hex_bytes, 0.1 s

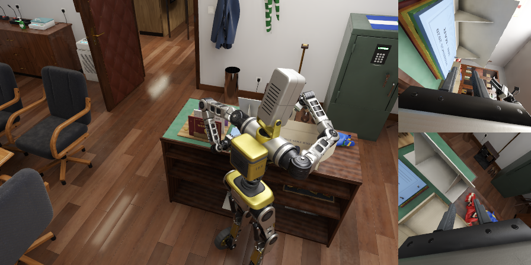R 621 1039 1530, 6 77 64, 73 -47 50, 42. L 239 1245 1471, 76 13 63, 15 -99 2, 34. Base. Camera 2170, -2 63 78, 100 2 0

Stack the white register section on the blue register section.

8008008008008008009E57F480C7BA85971B8A7AFF800800800
